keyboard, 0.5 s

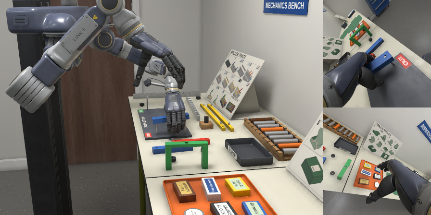R -12 203 943, 0 100 0, 99 0 -12, 96, tips 15 -12 123, 21 106 124, 4 106 125, -13 107 122, -28 104 102. L 28 476 1350, -1 100 -1, -5 0 100, 41, tips 15 -19 124, 21 -75 125, 4 -75 125, -12 -75 122, -28 -76 110. Base. Camera 511, 0 28 96, 100 2 0

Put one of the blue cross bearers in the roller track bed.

L> r13
